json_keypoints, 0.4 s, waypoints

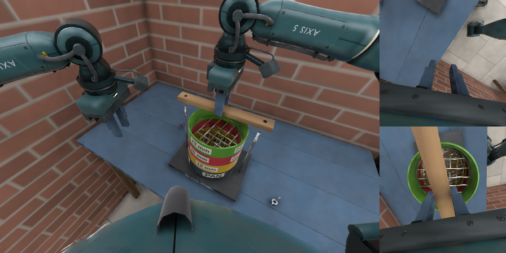R 424 -114 277, 0 -2 -100, -83 56 -1, 31. L 399 160 241, 0 1 -100, -96 27 0, 28. Base. Head -4 46. Camera 110 -5 531, 69 -5 -72, -7 -100 0
{"right": {"points": [423.9, -112.1, 396.6, 445.0, -128.3, 276.8, 402.4, -99.6, 276.4]}, "left": {"points": [399.1, 159.5, 361.1, 375.5, 166.6, 241.2, 422.0, 153.7, 241.0]}, "base": [0.0, 0.0, 0.000], "head": [-0.070, 0.801]}

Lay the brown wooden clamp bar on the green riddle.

{"right": {"points": [424.1, -112.5, 383.2, 432.1, -119.4, 263.2, 415.5, -108.1, 263.1]}, "left": {"points": [399.0, 158.5, 361.3, 375.4, 165.6, 241.4, 421.9, 152.7, 241.2]}, "head": [-0.053, 0.798]}
